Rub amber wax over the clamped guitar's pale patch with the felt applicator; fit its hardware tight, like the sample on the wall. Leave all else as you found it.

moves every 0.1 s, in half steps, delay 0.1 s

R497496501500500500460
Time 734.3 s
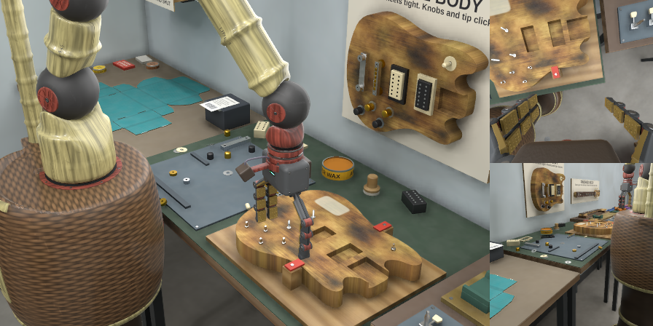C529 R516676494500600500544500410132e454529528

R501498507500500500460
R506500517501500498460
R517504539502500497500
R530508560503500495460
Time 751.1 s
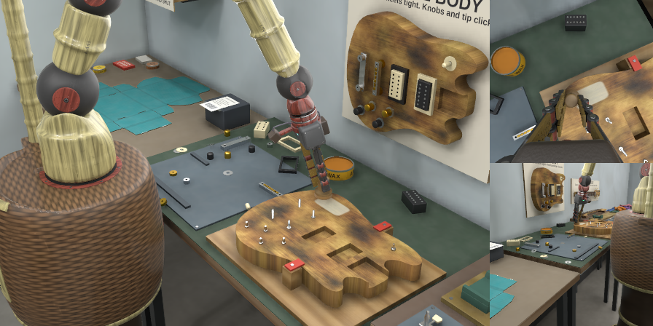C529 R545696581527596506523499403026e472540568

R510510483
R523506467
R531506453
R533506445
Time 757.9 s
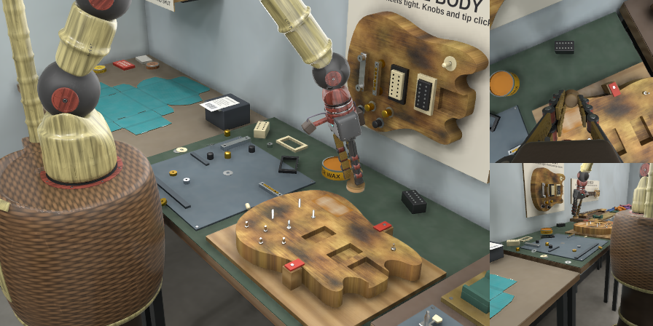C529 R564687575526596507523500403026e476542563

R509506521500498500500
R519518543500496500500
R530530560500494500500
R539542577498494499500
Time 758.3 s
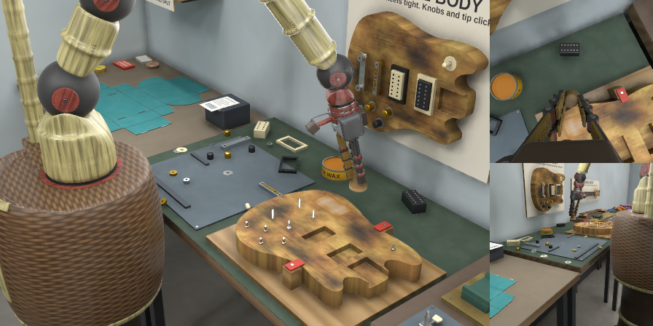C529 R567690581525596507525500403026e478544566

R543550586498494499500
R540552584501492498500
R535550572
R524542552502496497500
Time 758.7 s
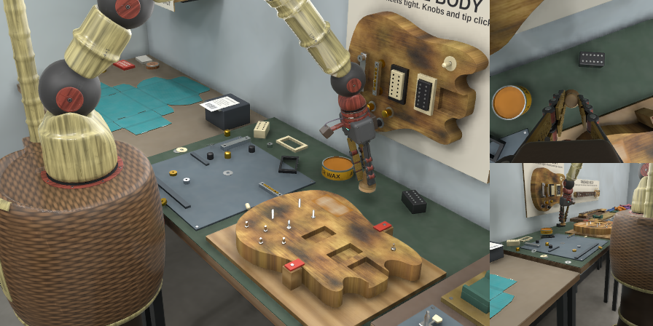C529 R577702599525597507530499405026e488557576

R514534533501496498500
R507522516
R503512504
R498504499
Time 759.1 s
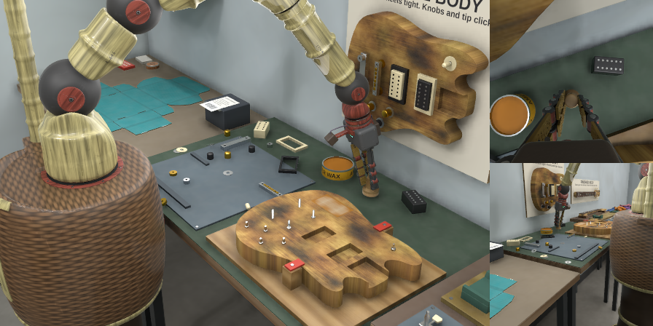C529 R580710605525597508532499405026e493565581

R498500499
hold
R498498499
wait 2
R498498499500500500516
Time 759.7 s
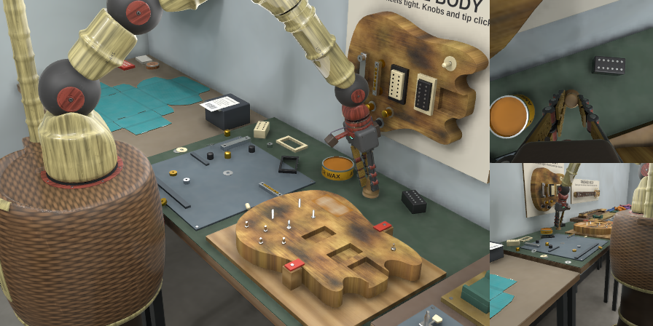C529 R580710605525596508532500405026e493566581

hold
hold
hold
R498496499
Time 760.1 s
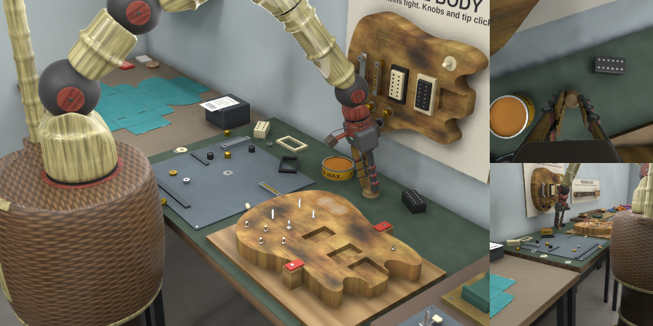C529 R580710605525596508532500405033e493566581

hold
hold
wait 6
R497496498
hold
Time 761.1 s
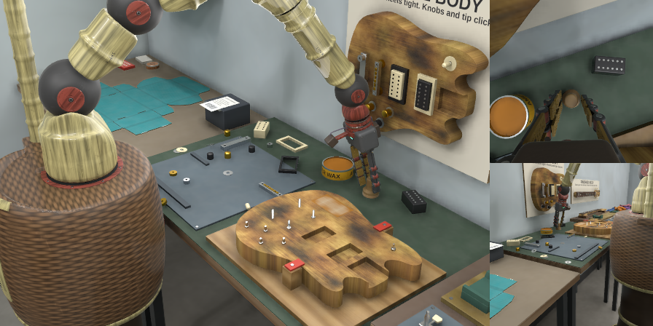C529 R580710605525596508532500405042e493566581

hold
hold
R498490499
R495480497
R490466497
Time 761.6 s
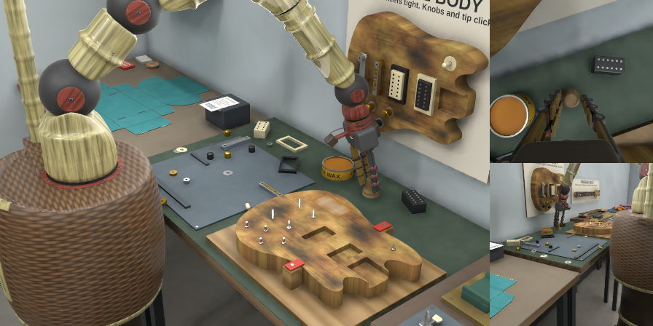C529 R580709605525596508532500405042e493566581

R484456496
R471452502
R456454512499500502500
R434466527498500503500
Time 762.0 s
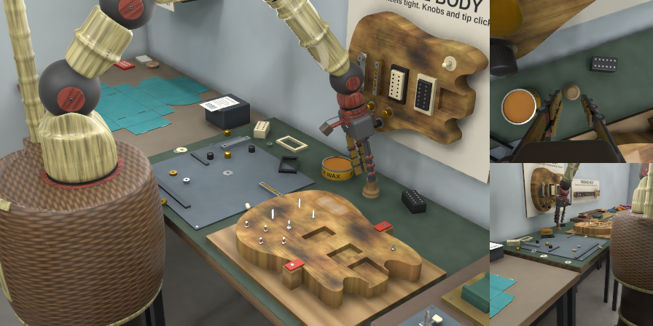C529 R575701605525596508532500405042e489559580

R415482542499500506500
R399496554499500506500
R392502559498500508500
R386504560498500508500
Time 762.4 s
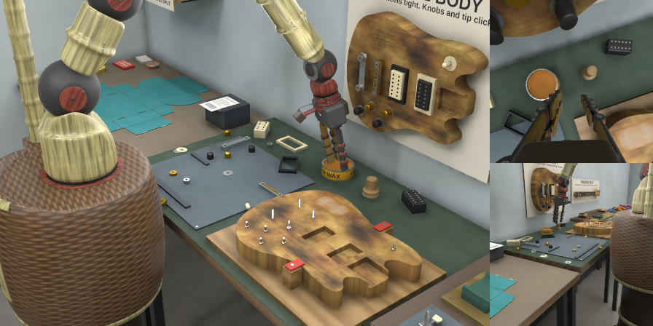C529 R557698615522597507532500405042e479551584

R388504561498500508500
R386506560498500508500
R386504560498500508500
R386504560500502509500
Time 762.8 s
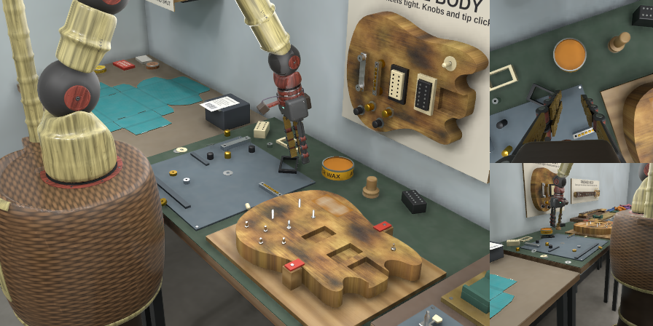C529 R536699627518598505532499405042e469546593

R387506558500502509500
R389504559499500506500
R386504560498500508500
R388504561500500509500
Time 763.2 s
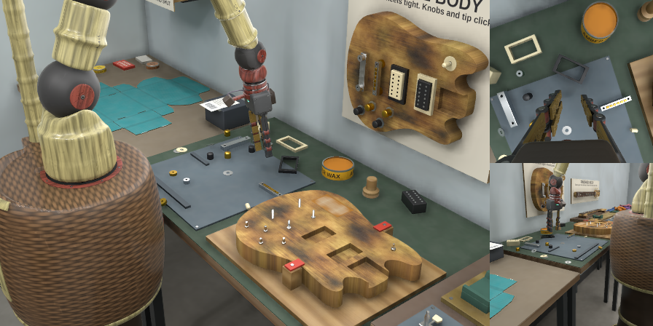C529 R508701643513599503531499405042e459544602

R387506558500500509500
R387506558500500509500
R388504561500500509500
R388506561500500509500
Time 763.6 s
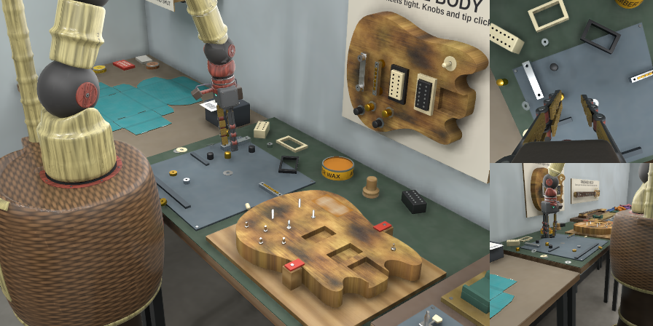C529 R484703656508600501531499405042e448543611

R388508561500500509500
R392514559501502507500
R400520556501500507500
R417524545501500507500
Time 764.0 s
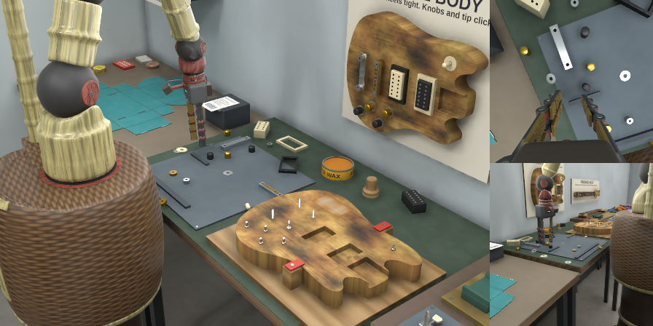C529 R461706670504600500530499405042e436545621

R439524532501500507500
R464520519
R484512507
R495504502
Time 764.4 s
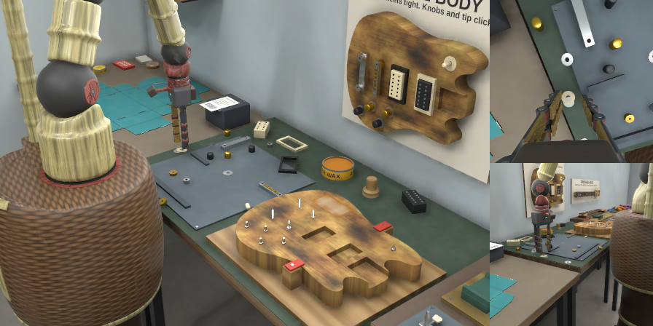C529 R449711676500600499530499405042e431550628

hold
hold
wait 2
R501496498
hold
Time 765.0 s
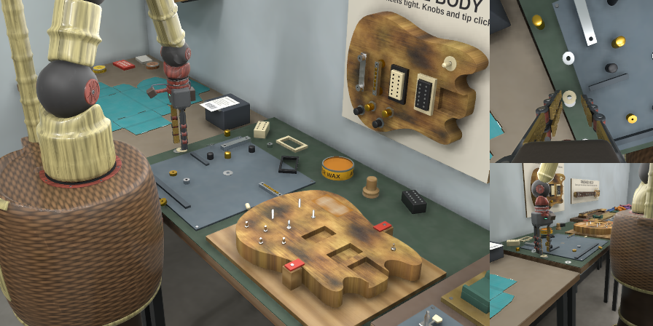C529 R449712677500600500531500405042e431551629

hold
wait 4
R499498497500500500497
R497500498
R492502498
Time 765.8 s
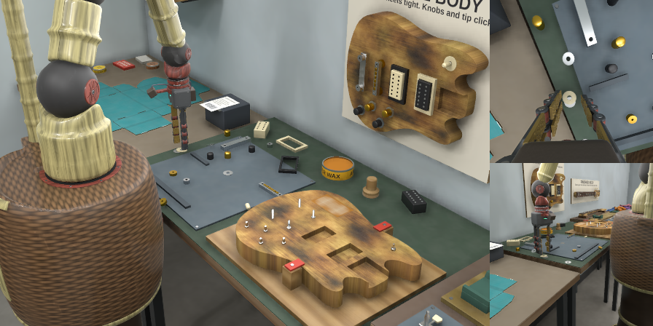C529 R449712677500600500530500405042e431551629

R489504499
R489506499
R489508499
R492510498
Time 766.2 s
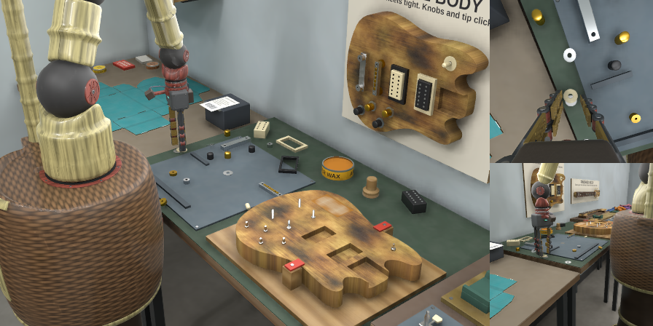C529 R447714677500600500530500405039e430552630

R495512497
R497510496
R499506497
R499500497
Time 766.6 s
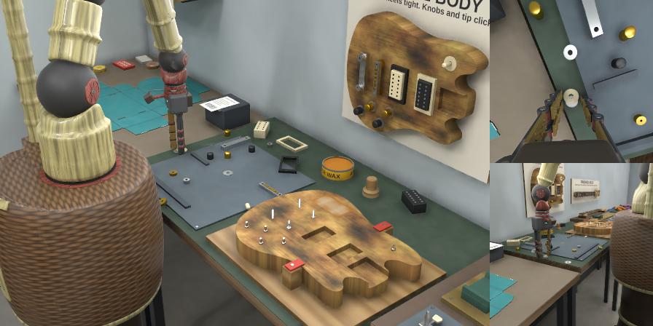C529 R446716677500600500530500405039e430554631

hold
R499500497498500499490
R499500497498500499490
R499500497500500500461
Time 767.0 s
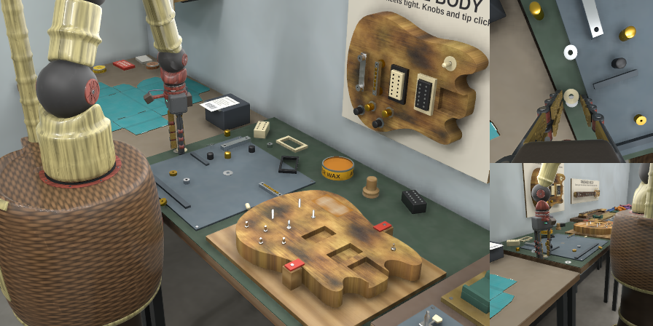C529 R446716677500600500531500405039e430554631

R500500496
hold
hold
hold
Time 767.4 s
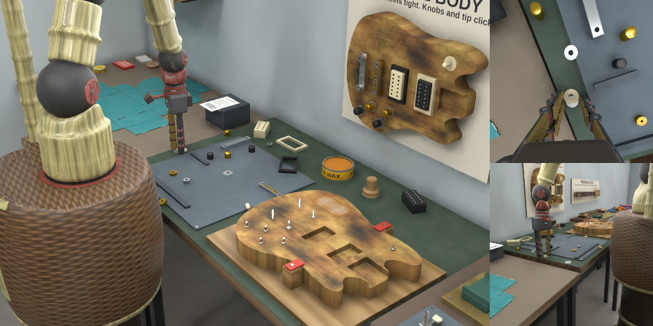C529 R446716677500600500531500405033e430554631

hold
hold
hold
hold
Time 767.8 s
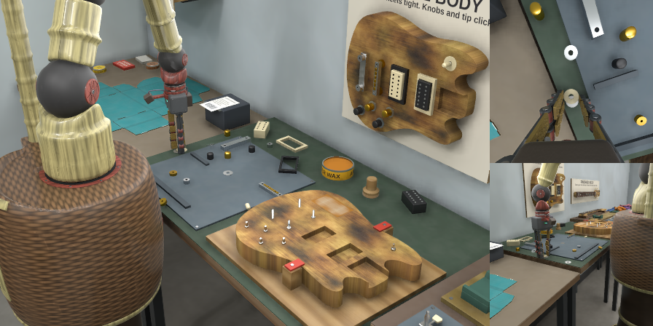C529 R446716677500600500531500405032e430554631

hold
R498496495
R500492496
R499484497
R500476496
R509470484
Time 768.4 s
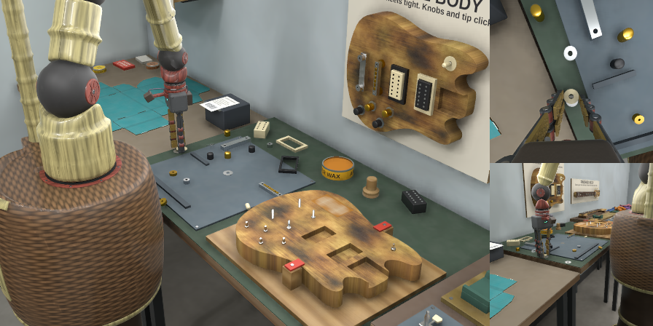C529 R446715677500600500531500405032e430553631

R524466470500502500500
R542464450
R558468429
R570472416
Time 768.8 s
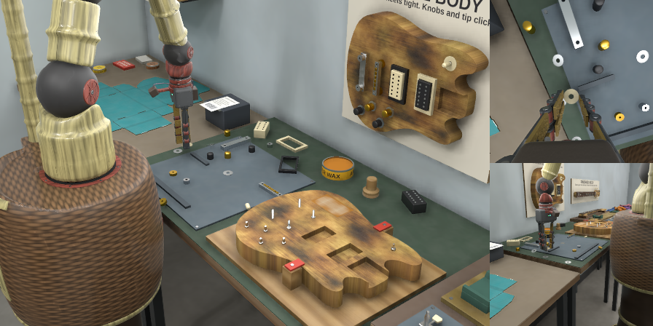C529 R453708669500600500530500405032e432547624

R578474406498502499500
R581476403
R581478403498502499500
R581480403
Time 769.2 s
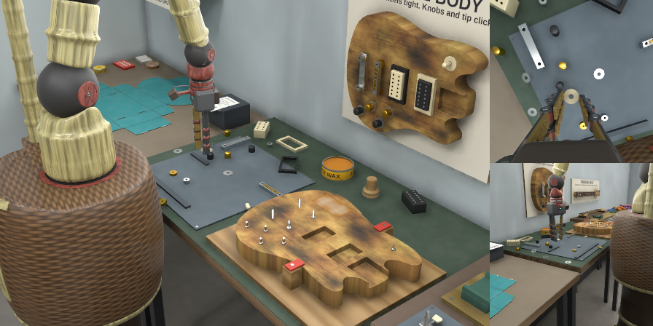C529 R470703649499600500529501404032e441541611

R581482403499502497500
R582482402
R582480402497502498500
R582480402497502498500
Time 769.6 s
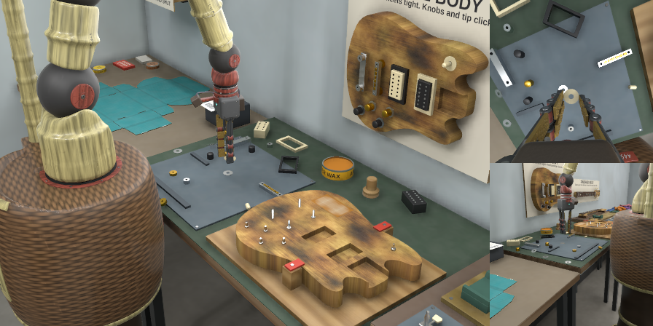C529 R487700628499600501528501404032e450538598

R582480402
R584480403498502499500
R584480403
R584480403497502498500
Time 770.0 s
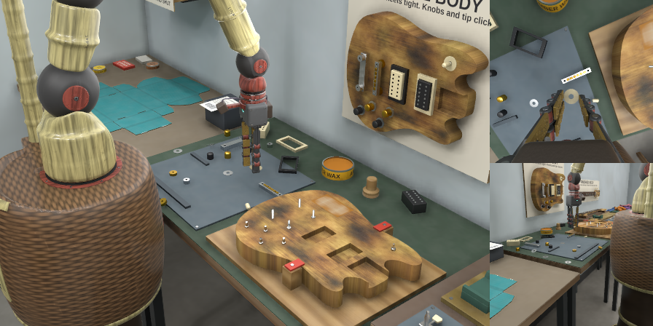C529 R503697610499600501526501404032e457536584

R582480402497502498500
R584482403
R584484403498502499500
R584488403
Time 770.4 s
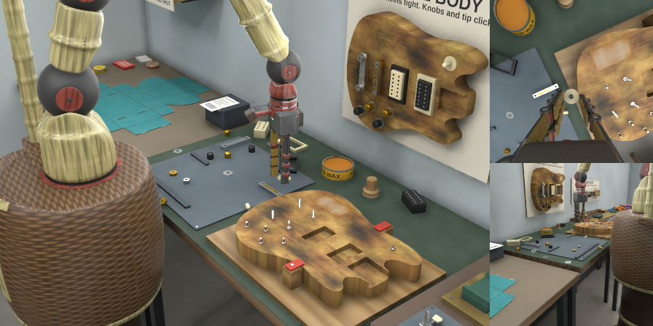C529 R523693586499600500525501403032e464537573

R584492403499502497500
R584494403
R584498403497502498500
R584500403
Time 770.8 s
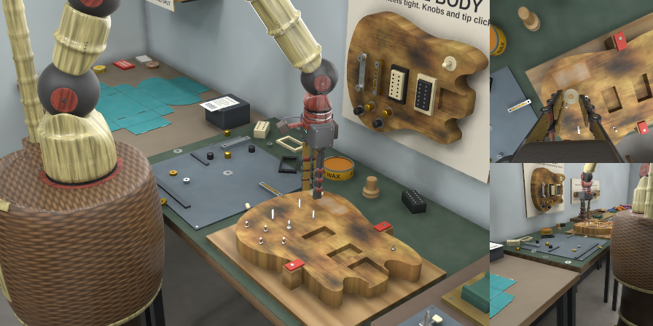C529 R541691565500600501523501403032e472541561

R584500403498502499500
R584500403
R583500404498502499500
R580502407497502498500
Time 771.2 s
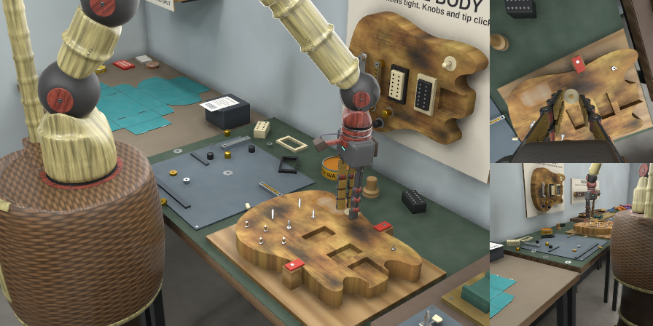C529 R559692544499600501522501402032e482549551

R577504412497502496500
R562508429
R545510447
R527510469
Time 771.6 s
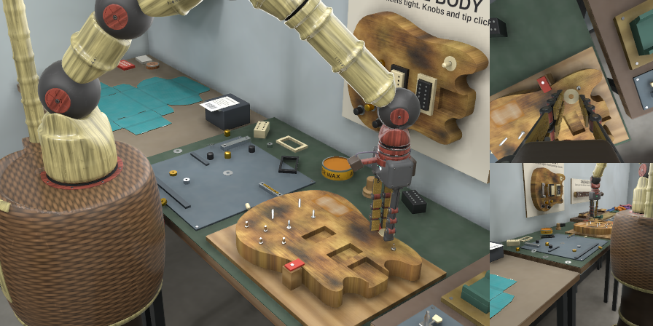C529 R574694526499600500521501402032e491559541

R511504488498502499500
hold
R497498501
hold
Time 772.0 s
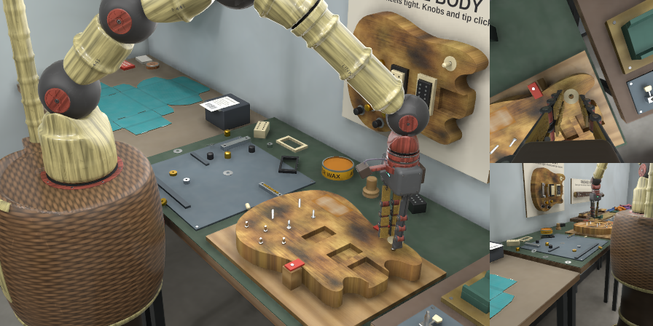C529 R576696523500600500520500402032e493562539

hold
hold
hold
R496494503
R495494504
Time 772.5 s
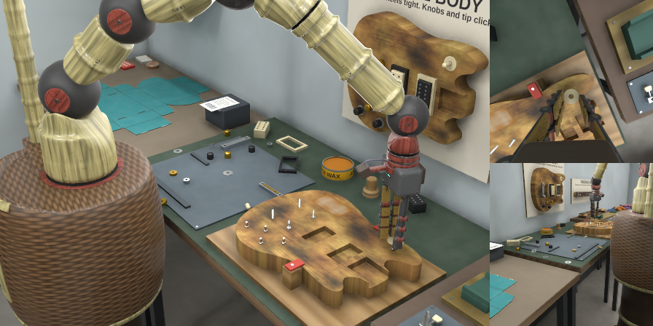C529 R576696523500600500520500402032e494563539

hold
hold
hold
hold
Re510500499
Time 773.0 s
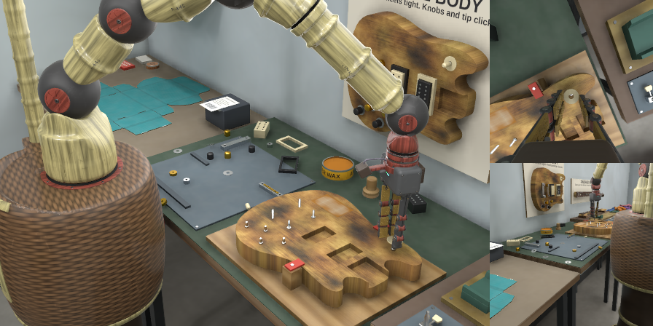C529 R576696523500600500520500402032e493562539

hold
hold
hold
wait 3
R497500501
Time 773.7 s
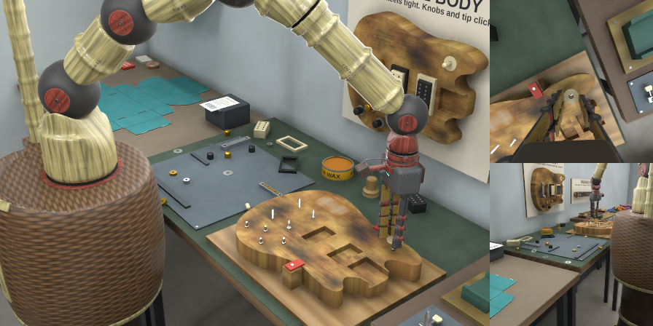C529 R576696523500600500520500402032e494562539

R496504503501500498500
R496506503
R497506501
R497506501
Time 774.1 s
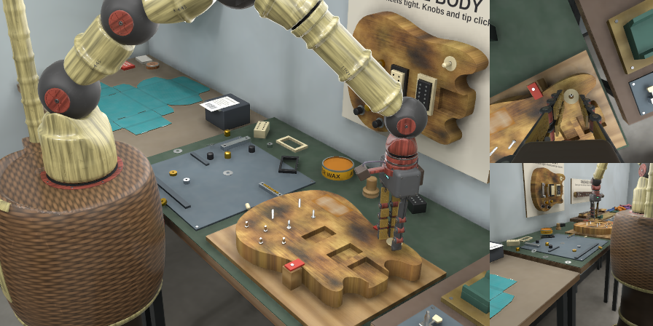C529 R576697523500600500520500402032e494562539

R496496503
R489500515
hold
R493506505
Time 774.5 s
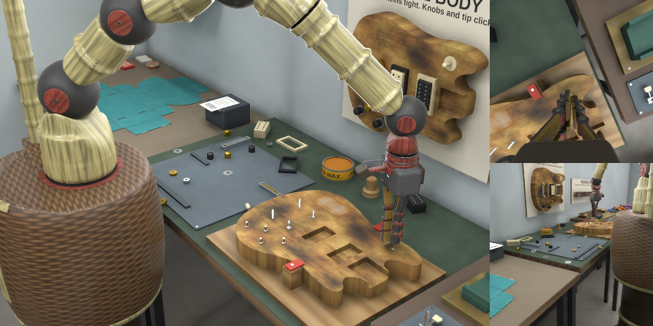C529 R577696523501600499520499402001e494562539

hold
hold
hold
R491512504
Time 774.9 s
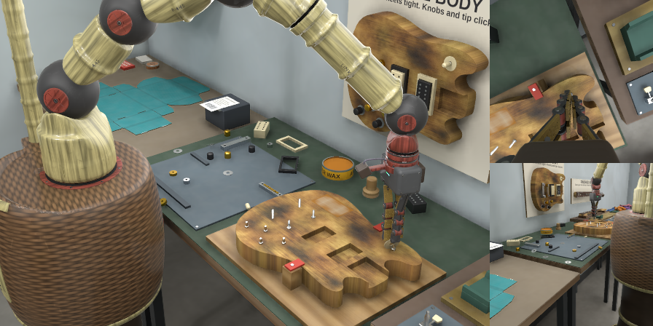C529 R577695523501600500520500402001e494562539

hold
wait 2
R492510507
R495508509
R497506510
